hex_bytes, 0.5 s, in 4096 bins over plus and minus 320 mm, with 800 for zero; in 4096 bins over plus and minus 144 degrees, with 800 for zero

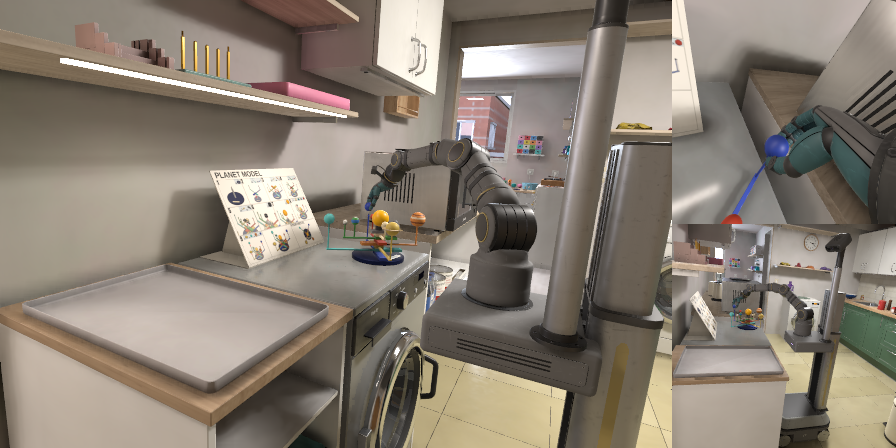R 135 204 1462, -34 94 -4, -13 0 99, 23, tips 13 21 104, 17 58 106, 3 55 105. Base. Camera 348, 1 18 98, 100 -5 0

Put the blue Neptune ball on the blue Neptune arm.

7E780183D7FA7FE7FEE54800800800800800800800800800800800800
